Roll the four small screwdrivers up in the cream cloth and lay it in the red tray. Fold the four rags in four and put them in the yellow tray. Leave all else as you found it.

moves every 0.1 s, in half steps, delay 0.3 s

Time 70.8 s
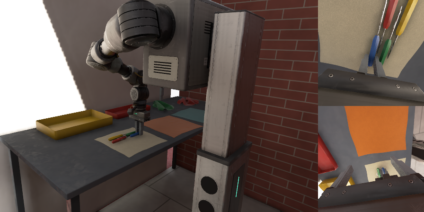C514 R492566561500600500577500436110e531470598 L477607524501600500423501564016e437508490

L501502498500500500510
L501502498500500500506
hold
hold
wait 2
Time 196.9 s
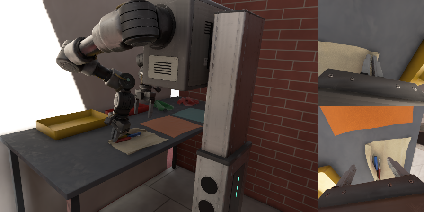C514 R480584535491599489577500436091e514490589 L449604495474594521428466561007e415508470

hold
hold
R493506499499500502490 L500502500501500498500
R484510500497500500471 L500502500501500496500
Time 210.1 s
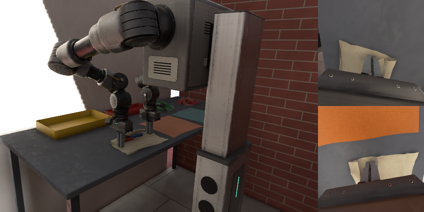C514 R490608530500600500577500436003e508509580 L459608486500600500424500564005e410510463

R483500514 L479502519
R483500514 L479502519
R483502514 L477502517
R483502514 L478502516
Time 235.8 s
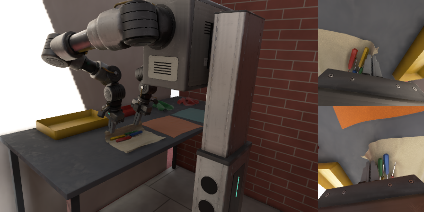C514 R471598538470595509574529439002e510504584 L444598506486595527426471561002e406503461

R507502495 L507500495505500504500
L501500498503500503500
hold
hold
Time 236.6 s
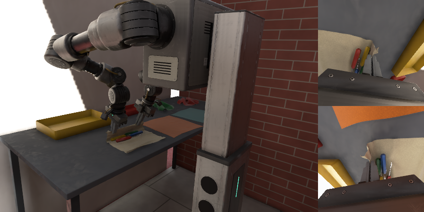C514 R473597536464592513572537441002e510506583 L447597504481592534429463559002e407504463

R501502498500500503500e495494496 L503504497502500501500
R504504495502500504500e494500495 L507506495
R509504492503500505500 L509506492505502504500
R513506488505500507500 L513506490506502505500
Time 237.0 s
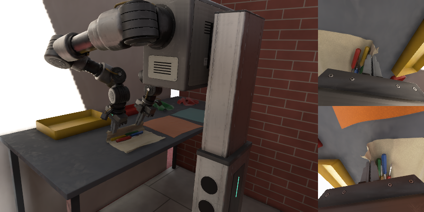C514 R473597536463592513572537441002e510506583 L447597504481592535428463559002e407504463

R513506488505500510500 L515506489506500505500
R513508488503500508500 L513508490505500507500
R513508490503498505500 L511508491505500507500
R513510490503498505500 L513510490505502504500
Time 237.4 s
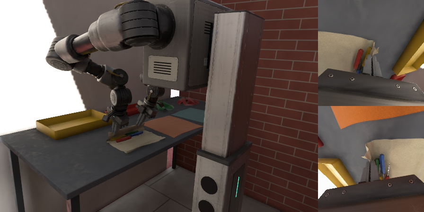C514 R475598534459590515570541442002e508507581 L449598503479590538430459558002e408506463

R512512489503500505500 L513512490504502501500
R512514489502500504500 L512514489
R511514491500500503500 L509514489503500503500
R509514492500500503500 L509514492
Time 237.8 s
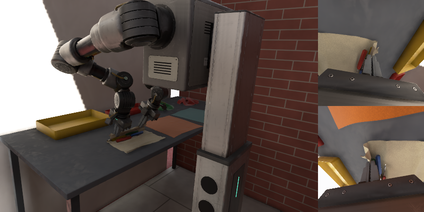C514 R477599532455588516568545443002e507511579 L452599501476588541432455557002e412509466

R510512495 L508512497502500501500
R505508497 L504508498
R503504497
L500502497
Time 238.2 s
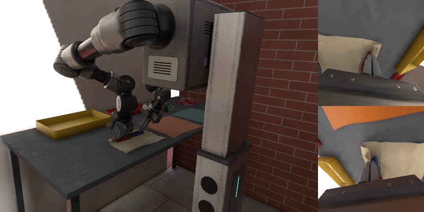C514 R480602530453587517567547443002e507515577 L454602499475587542432453557002e414513467

R500502500
hold
hold
hold
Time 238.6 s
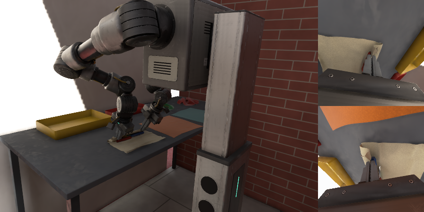C514 R480602529453587517567547443002e507516576 L454602498475587542432453557002e414514466

R500502500499498502510 L500504500501500498510
R501504498
hold
R501504498500500500516 L501502498502502501506
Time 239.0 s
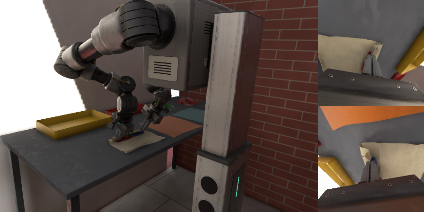C514 R480602529453587517567547443002e507516576 L454602499475587542432453557002e414514467

R501504498 L501504498
hold
R501504498
hold
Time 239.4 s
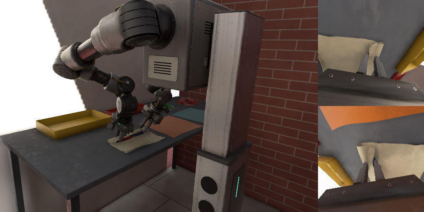C514 R480602529453587516568547443018e509516578 L454602498476587543433453557018e413514465

hold
hold
hold
R505506497497500495500 L504506495497500495500
R511510494492500491500e506490511 L511508491492498491500
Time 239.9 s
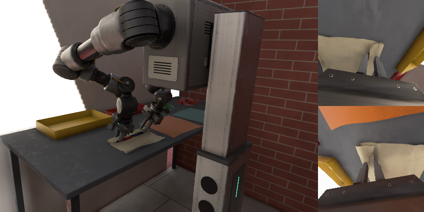C514 R481603529453587516568547443018e508517577 L454603498476587543433453557018e413514465

R516512487489500485500 L516512485489498485500
R521514481486498483500 L524514481486500483500
R525514480484498481500 L525516480484500481500e488494487
R524512481484500481503 L525512480484500481503
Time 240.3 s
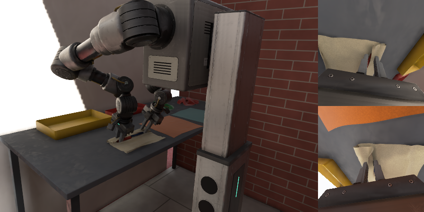C514 R482604528457589513569543442018e509516578 L456603497479589540430458558018e412514464

R520500486487500484500 L519500484487500484500
R513488490489500485507 L512486486488500487507
R507478495495500488500 L505478491489500491500
R504474498496502489503 L501474496490500494503
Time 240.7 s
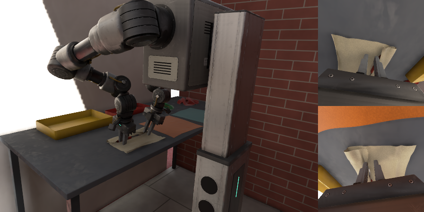C514 R487606524468595504574527439018e512515580 L460606493490595531426473561018e410514461

R504474498496502489500 L502474494491500495500
R505476497496500489503 L502474491491500495503
R512480492496500489500 L507480485490498494500
R519484487496500489500 L511486481488498495500
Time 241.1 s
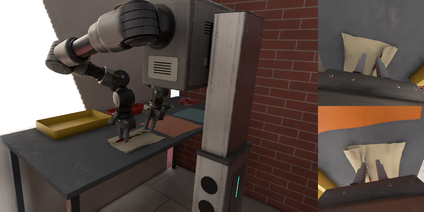C514 R488601523476597500576518437028e510510581 L461601491496597524424482563028e408509462

R525492487498500487500 L515492476488500495500
R526498485499500489500 L515498476487500497500
R527502484499500489500 L515500476490500497500
R527502484499502489503 L518502476490500497503
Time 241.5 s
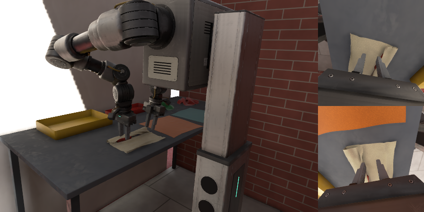C514 R491597522484599497577511437031e507505581 L463597488500599517423489563031e408504463

R527502484499502489500 L517502475490500497500
R524502484499500489500 L515502476490500497500
R520502489499500492500 L513502482491500498500
R513502490498500496500 L509502489
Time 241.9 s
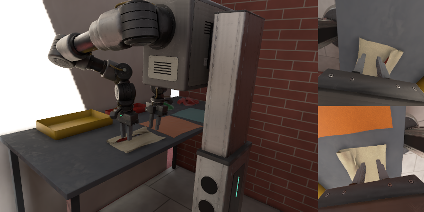C514 R496596518492600496577504436032e504505578 L466596483502600509423496564031e409504466

L504502495
hold
hold
hold
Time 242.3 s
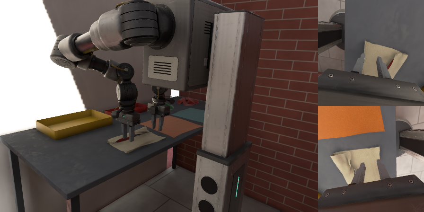C514 R500596516496600496577500436034e502506576 L468596480503600504423500564034e411504467

hold
L493502508
L486504517498500499504
L475504529497500500500
L467504538499500502506
L466504542497500503500e496478505
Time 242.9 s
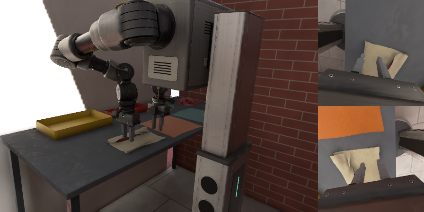C514 R500596516496600495577500436034e502506576 L468596481503600504423500564034e410504466

L466504542
L466504542497500503500
L465504541499498502504
L465506541499500502500
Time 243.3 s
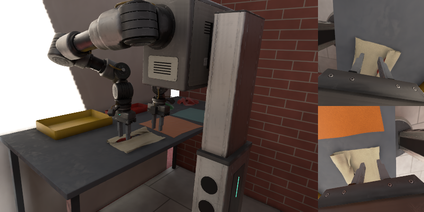C514 R500596516496600496577500436034e502506576 L461597488502600502423500564040e409501467

L465510538499500502500
L474522530499500502500
L483532520499500502500
L492530509
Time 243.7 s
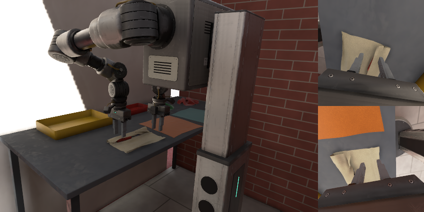C514 R500596516496600496577500436034e502506576 L455597496501600501423501564044e409499467

L496522505
L500512500
hold
L500502500
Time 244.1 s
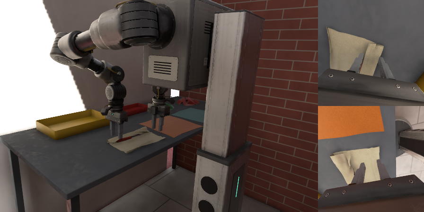C514 R500596516496600495577500436034e502506576 L451602500501600500423501564044e410502468

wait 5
L500504500
L503504497
L508504494
L511502491
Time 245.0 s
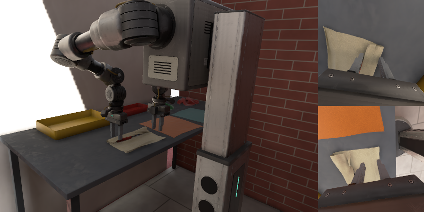C514 R500596516496600496577500436034e502506576 L451604501501600500423500564044e411503468

L511502491
L511504491
L512504489
L513504490
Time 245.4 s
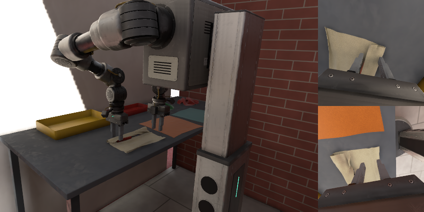C514 R500596516496600495577500436034e502506576 L452604500501600500423501564044e411504468

L513502490
L511504491
L511504491
L512504489
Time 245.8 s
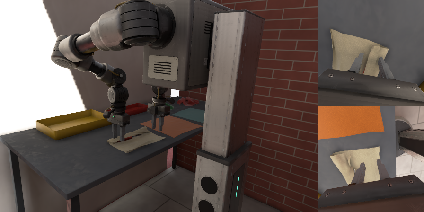C514 R500596516496600495577500436034e502506576 L455604497500600500423500564044e411505468

L512504489
L509502492
hold
hold
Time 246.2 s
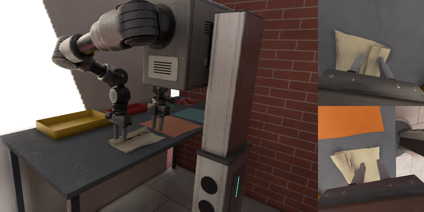C514 R500596516496600496577500436034e502506576 L457604496500600500423500564044e412505468

hold
hold
hold
L504502498
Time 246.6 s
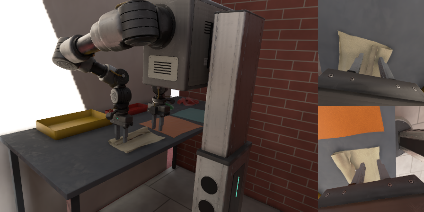C514 R500596516496600495577500436034e502506576 L458604495500600500423500564044e412506468

L507502495
L511502491
L516504487
L517504486
L516508487
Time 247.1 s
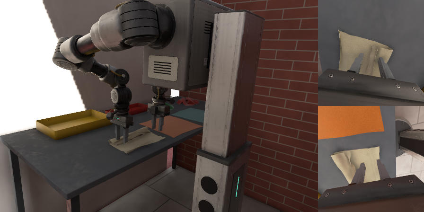C514 R500596516496600495577500436034e502506576 L459604494500600500423500564044e412506468

L513512488
L513518488
L513520488
L513522488
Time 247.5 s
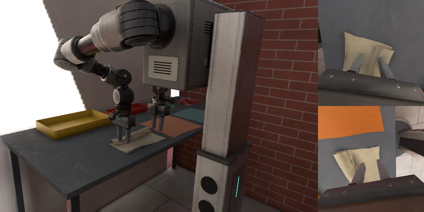C514 R500596516496600496577500436034e502506576 L462604492500600500423500564044e413507469

L513516488
L510510488497500497500
L506500490
L505486488498500499497
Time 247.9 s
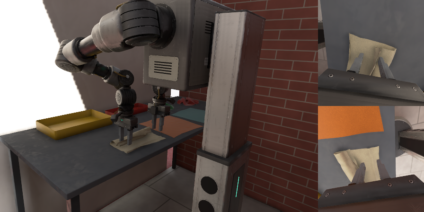C514 R500596516496600496577500436034e502506576 L464605490499600501423498564044e414509469

L505482488
L503484490500500500495
L505486488
L506490487
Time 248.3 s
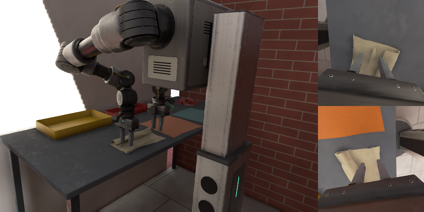C514 R500596516496600495577500436034e502506576 L466604488500600500423500564044e414509469

L507494485
L509500484500500500495
L511504481
L510506482
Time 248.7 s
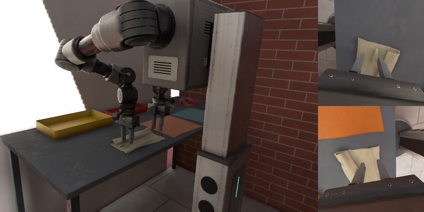C514 R500596516496600495577500436034e502506576 L467601485500600500423500564039e414507469

L508506488
L505504491
hold
hold
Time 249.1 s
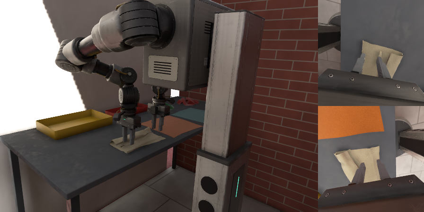C514 R500596516496600496577500436034e502506576 L468601482500600500423500564034e414508469

hold
R492502503500500500497 L496500507501500498496
R482502506497500500491 L493496518504500495491
R471502509495500503500e516490519 L488492526508500494500e476484479
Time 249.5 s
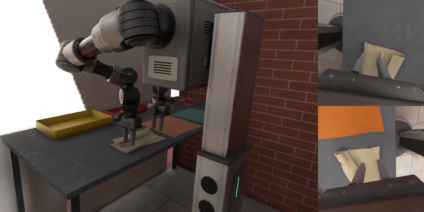C514 R500596516496600495577500436034e502506576 L469601481500600500423500564034e414509469

R463504513493500505489e522492524 L484490534511500491492e471482470
R460504516493500508500e524494524 L484490537512500489500
R459506514493500508496 L481490537511500491496
R460506513495500506500 L480494536508500494500
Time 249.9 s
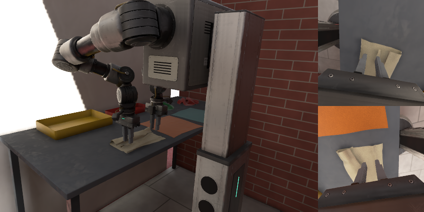C514 R496596517495600493577500436020e504505578 L467600484503600504423500564020e412508467

R461506514495500503497 L480500536507500495497
R461508514 L480504536
R461512514497500503500 L481508534503500497500
R470520511497500503500 L485518527503500497500
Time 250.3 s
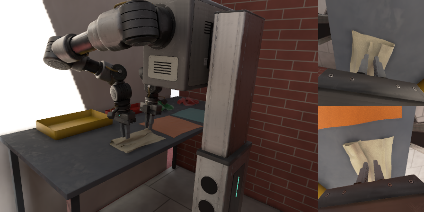C514 R488597520491599489577500436013e508504582 L464598492509599510423500564013e407505461

R479528509 L488526516
R489526504 L495526509
R496518502 L497518503
R500510500 L500510500
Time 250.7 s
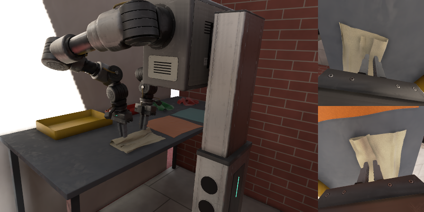C514 R481600523490599487577500436013e510505583 L460600498511599512423501564013e406506459

hold
hold
hold
hold
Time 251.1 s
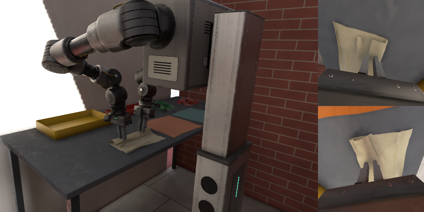C514 R480603523490599487577500436013e511508583 L460603499511599512423501564013e406509458

R500504500 L500504500
hold
R500506500 L503504500
L503504500
R500504500 L502506501
R499504502 L497506503
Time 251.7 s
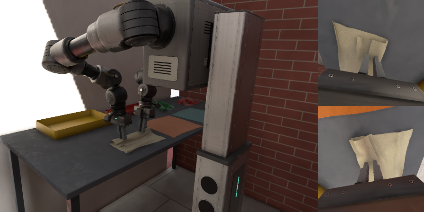C514 R480603523489599487577500436013e511508583 L460603499511599512423501564013e406509458

R495504503 L493504505
R493504505 L491504508500500500497
R492504506 L489506509
R492506506500500500497 L488504508
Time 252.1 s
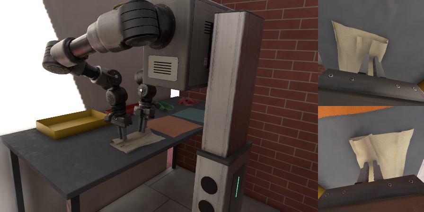C514 R479604523489599487577500436013e511509582 L460604499511599512423501564013e406509458

R492506506500500500508 L488504508
R492504506 L488504508
R489504506 L489504509
R489504506 L489506509
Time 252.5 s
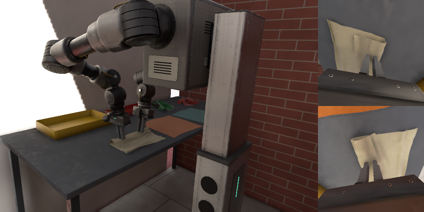C514 R478604525490599487577500436010e511509583 L458604501511599512423501564010e406509458

R492504506 L488504508
R492504506 L488504508
R492504506 L488504508
R490504505 L489504509
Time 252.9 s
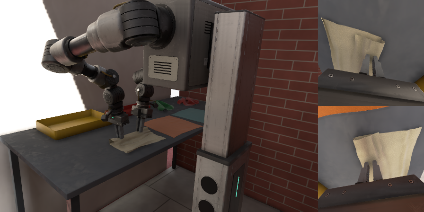C514 R476604526490599487577500436011e511508583 L456604503511599512423501564010e406508458

R490504505 L489504509
R490504505 L489504509
R492504506 L489502509
R492504506 L489502509
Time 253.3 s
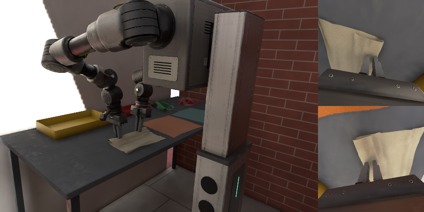C514 R475604527490599487577500436011e511508583 L453604504511599512423501564010e406508458

R492504506 L489504509
R492502506 L489504509
R492504506 L489504509
R493504505 L491504508
